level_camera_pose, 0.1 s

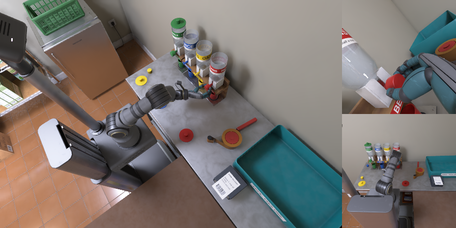R 99 913 614, 79 0 61, 61 0 -79, 25, tips 12 19 104, 18 56 105, 3 57 105. Base. Camera 1082, -11 89 45, 99 12 0
R525728403579500561561500421025t500500500i500500500m500500500 B500500500

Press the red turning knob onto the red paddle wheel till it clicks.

R526728405579500562562500421010t503530489i499482493m501490496
